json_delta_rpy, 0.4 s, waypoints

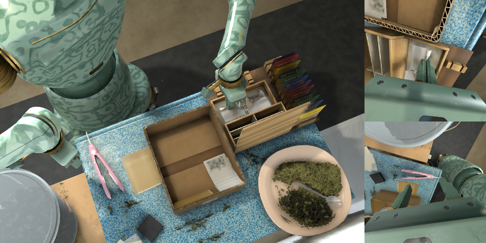R 394 -252 214, -6 0 -100, -100 -8 6, 72. L 572 198 41, 22 -9 -97, -89 39 -23, 2. Base. Camera 795 -219 1147, -25 23 -94, 72 69 -2

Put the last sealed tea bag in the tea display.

{"right": {"position": {"x": -0.1, "y": -0.1, "z": 0.0}, "rotation": {"roll": 0.0, "pitch": 0.1, "yaw": 0.0}}, "left": {"position": {"x": 0.1, "y": -0.6, "z": -2.2}, "rotation": {"roll": 0.1, "pitch": -0.1, "yaw": 0.0}, "grip": 0.20}, "base": {"forward": 0.0, "left": -0.1, "turn_left": 0.0}}
